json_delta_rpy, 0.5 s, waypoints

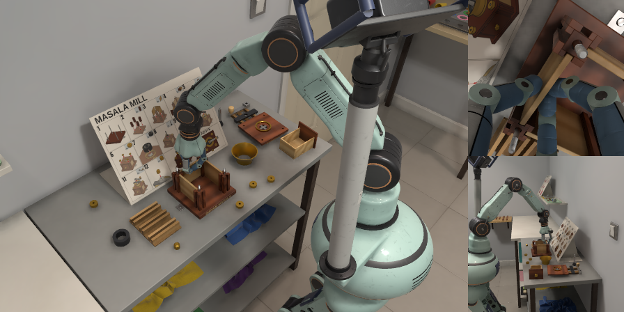R 468 218 83, 8 -2 -100, -100 0 -8, 4, tips 0 -12 147, 7 6 145, -7 5 146. Base. Camera -310 814 1049, 51 -52 -68, -70 -71 2

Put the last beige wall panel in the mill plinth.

{"arm": {"position": {"x": 0.1, "y": 0.0, "z": -0.9}, "grip": 0.08, "thumb": {"thumb_x": 0.0, "thumb_y": -4.9, "thumb_z": 0.1}, "index": {"index_x": 4.2, "index_y": 2.7, "index_z": -0.1}, "middle": {"middle_x": -4.2, "middle_y": 2.7, "middle_z": -0.1}}}
